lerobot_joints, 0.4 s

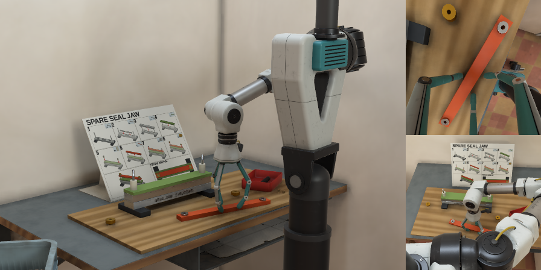R joints 78 48 -108 113 -109 69 91, 373 -154 34, 0 0 -100, -93 36 0, 59, tips 0 -36 199, 31 18 199, -31 18 199. Torso joints 465. Base. Camera -739 1330 674, 62 -76 -22, -77 -63 0
{"j1.pos": 78.1, "j2.pos": 48.3, "j3.pos": -108.4, "j4.pos": 113.0, "j5.pos": -109.3, "j6.pos": 68.9, "j7.pos": 90.7, "grip.pos": 34, "thumb_x.pos": 0.0, "thumb_y.pos": -36.2, "thumb_z.pos": 199.1, "index_x.pos": 31.2, "index_y.pos": 17.7, "index_z.pos": 198.9, "middle_x.pos": -31.1, "middle_y.pos": 17.9, "middle_z.pos": 199.4, "t1.pos": 464.9, "forward.pos": 0.0, "left.pos": 0.0, "turn_left.pos": 0.0}

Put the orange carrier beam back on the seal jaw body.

{"j1.pos": 77.0, "j2.pos": 47.8, "j3.pos": -108.6, "j4.pos": 112.2, "j5.pos": -110.4, "j6.pos": 67.9, "j7.pos": 90.8, "grip.pos": 33, "thumb_x.pos": 0.0, "thumb_y.pos": -35.3, "thumb_z.pos": 199.1, "index_x.pos": 30.3, "index_y.pos": 17.2, "index_z.pos": 198.9, "middle_x.pos": -30.2, "middle_y.pos": 17.3, "middle_z.pos": 199.4, "t1.pos": 464.9, "forward.pos": 0.0, "left.pos": -0.1, "turn_left.pos": 0.0}
